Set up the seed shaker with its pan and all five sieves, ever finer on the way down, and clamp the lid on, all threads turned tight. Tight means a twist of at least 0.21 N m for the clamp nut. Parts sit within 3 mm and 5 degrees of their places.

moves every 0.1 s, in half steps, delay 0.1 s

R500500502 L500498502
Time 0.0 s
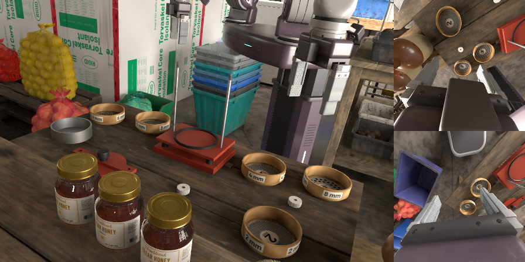C526 R488555540500600500535500406094e520439560 L561555398500600500466500594094e570447444

B500500503
B499500513
B498500525
B498500537
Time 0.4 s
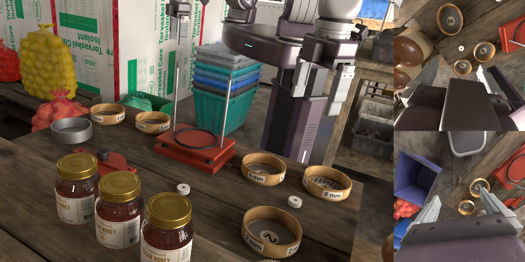C526 R488556537500600500538500408094e520439558 L567555397500600500463500593094e574447444

B498500547
B497500557
B496500564
R502498504 B496500570
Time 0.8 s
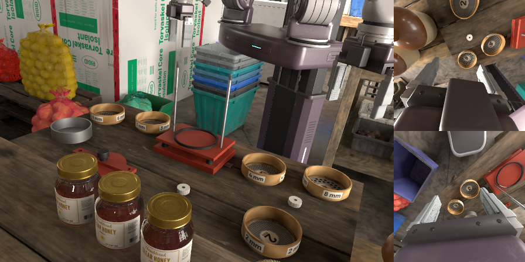C526 R490556524500600500551500414094e518439552 L588555398500600500450500586094e585447445

B496500573
B496500575
B496500575
B496500570
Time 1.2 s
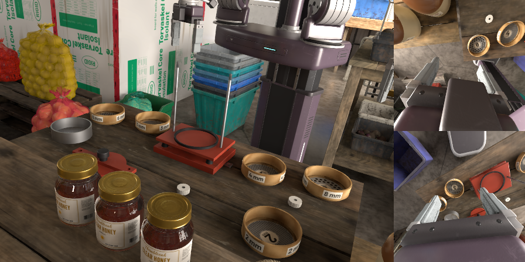C526 R498555504500600500571500430094e518439536 L624555406500600500429500571094e612447452

B496500566
B496500559
B497500550
B498500540
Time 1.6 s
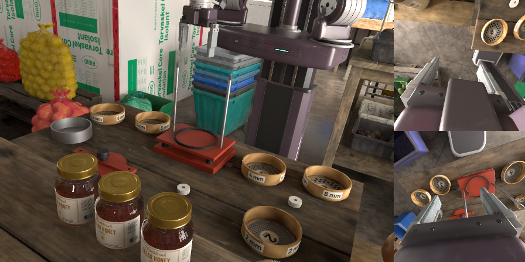C526 R507555491500600500583500444094e521439526 L649555418500600500418500557094e629447461

B499500528
B499500516
L498498502
hold
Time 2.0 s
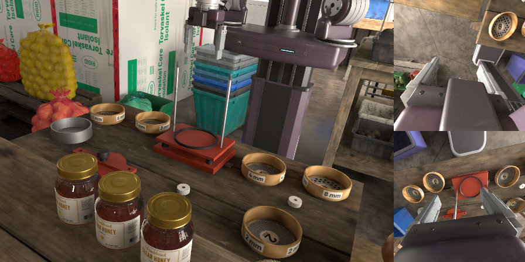C526 R510555487500600500586500449094e522439523 L656555423500600500414500552094e633447464

hold
hold
R472512504500488500460 L473500514500510500460
R442526508500476500460 L442504526500522500460
R417538511500466500460 L412508536500532500460
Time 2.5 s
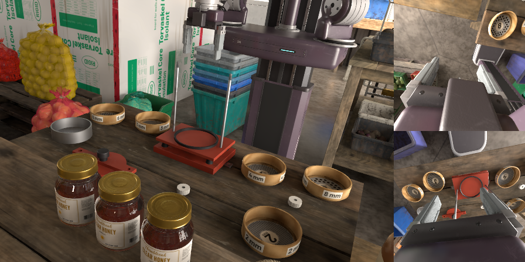C526 R507557488500600500588500452086e520439522 L654556424500600500416500555090e632446465

R396546511498456500472 L395512543500538500470
R386552511498452500500 L386516541500542500500
R387554513500452502500 L384520534500542502500
R390558509500452504500 L385530517500542502500
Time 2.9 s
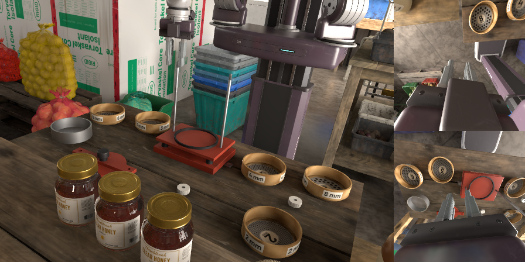C526 R486567490501600500598499481028e505447516 L632559432501600500434501575028e621443469

R394562505500452504500 L390540499500544502500
R396568499500450502500 L398552474500544502500
R397568495500452502500 L409560452500542502500
R397568495498452504500 L418564437500542504500
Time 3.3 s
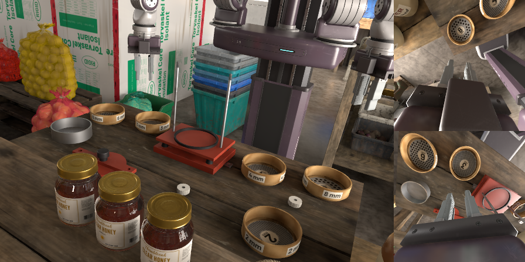C526 R463581490502600500598498518028e487461512 L607568431501600500463501593028e609448462

R400568496498452504500 L425564431500542504500
R398568497498452502500 L427564431498544502500
R400568496500452502500 L425564431498544502500
R408564496500456504500 L423562429498542502500
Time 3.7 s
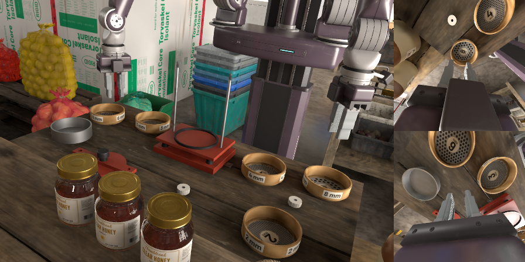C526 R438599489502600500583498556028e469486511 L588584415501600501499499600028e595467444

R420560497498460504500 L423564429498542502500
R440550498498474504500 L423566429498542502500
R462536498498488502500 L423566431498542502500
R482518499 L430562436498540502500
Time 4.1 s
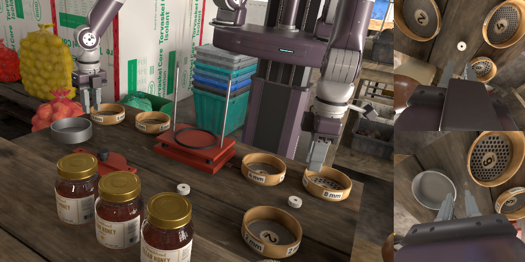C526 R422611488501600500567499574028e463503512 L570598399501600501530499595028e584486435

L438556444498536504500
L453548459498524502500
R502496500500500502500 L472536474498510502500
L487520487498504502500
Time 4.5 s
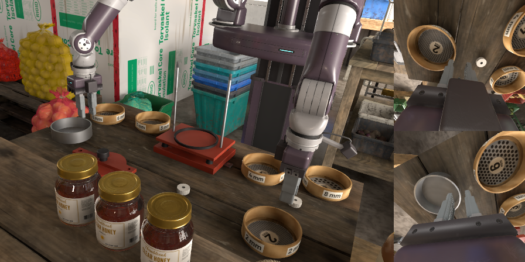C526 R421613488501600500566500575028e463504512 L558610389501600501551499586028e579504432

hold
R502498502
L502498500
hold
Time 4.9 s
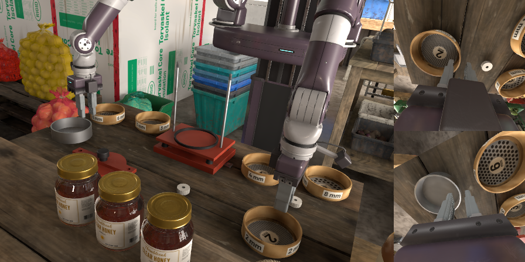C526 R421613488500600500566500575028e463504512 L557612388500600501552499586028e578505432

hold
R502496500 L504498500
hold
hold
R504496502
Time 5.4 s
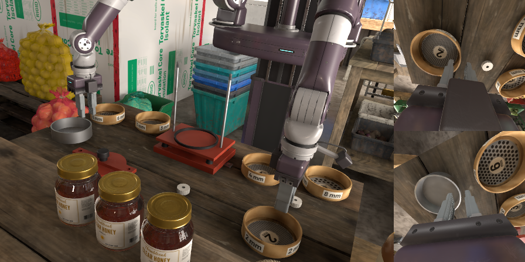C526 R421613487500600500566500575028e463504512 L557612387500600500552500586028e579505432

hold
hold
R504516500
R506534498
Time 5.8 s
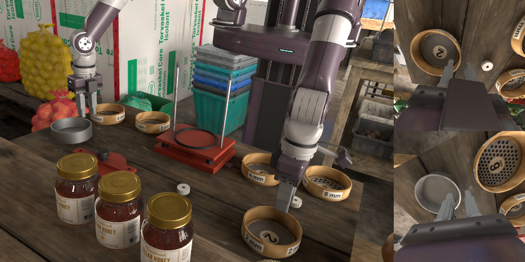C526 R421613487500600500566500575028e463505512 L557612387500600500552500586028e579505432

R506538498
R504534500
R502522502
R502508502500500500472
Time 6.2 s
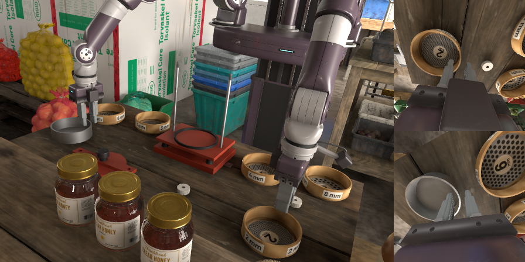C526 R422621487501600500566500575028e463513512 L557612387500600500552500586028e579505432

hold
R502498500
hold
hold
hold
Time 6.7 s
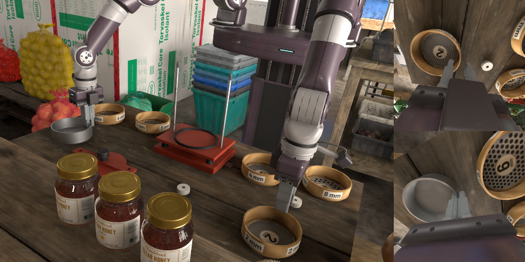C526 R422622487501600500566500575004e463513512 L557612387500600500552500586028e579505432

R506476504500498502500
R514452507
R539442520500498500500
R566444532500496500500 L504496502
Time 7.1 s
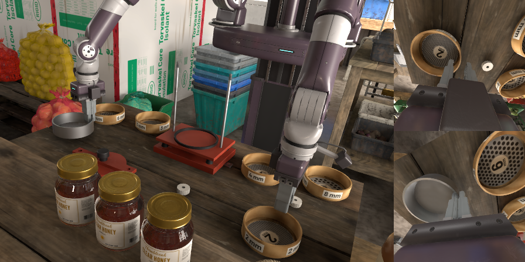C526 R425615489500600500565500576004e464502512 L557612387500600500551499586028e579505432

R589452540500496500500
R603460545500496498500
R607470545500494498500
R611476543
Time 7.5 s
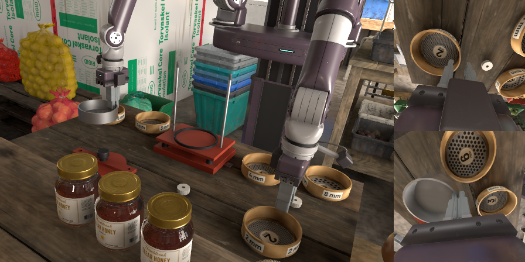C526 R446606498499600499563501578004e470483514 L557611387500600500551499586028e579505432

R615480539502496498500
R614484535502494498500
R610488529500494500500
R604490521500496500500
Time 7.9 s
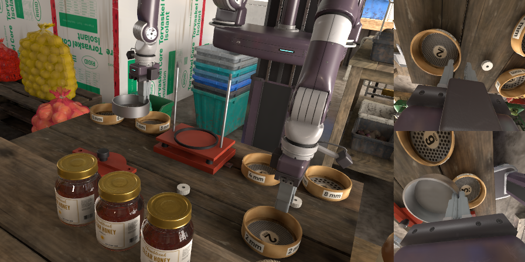C526 R470603506499600499560501580004e479475513 L557612387500600500551499586028e579505432

R609492515502496500500
R617496509502496500500
R618498496500494498500
R617500486
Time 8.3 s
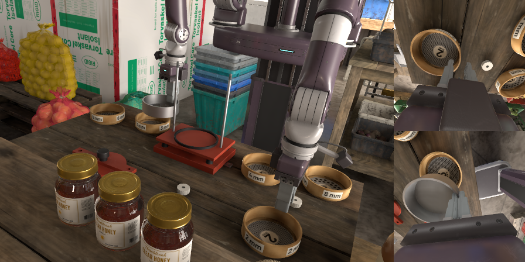C526 R494602507498600501557500582004e492474504 L557612387500600500551500586028e579505432

R614502471498496498500
R607504455498494498500
R588506436498494496500
R561504420498496496500
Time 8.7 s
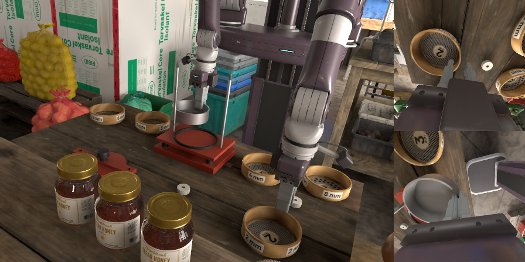C526 R517603497498600500554501584004e516475491 L557612387500600500552500586028e579505431

R528500412498496498500
R502500410498496498500
R489502425
R487506447
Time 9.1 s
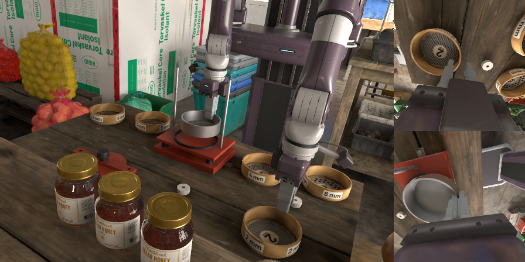C526 R519604479500600501552499585004e520476487 L557612387500600500552500586028e579505432

R490504469
hold
hold
hold
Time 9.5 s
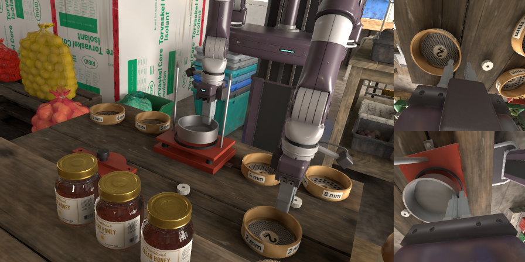C526 R518605475500600500552500585004e520477486 L557612387500600500552500586028e579505432

hold
hold
R498500504
hold
hold
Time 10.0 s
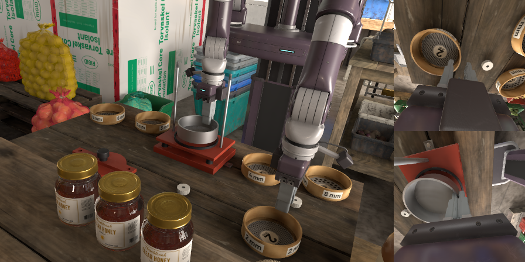C526 R518605475500600500552500585004e520478486 L557612387500600500551500586028e579505431

hold
R500500504
R499502508
R499504508
R498506506
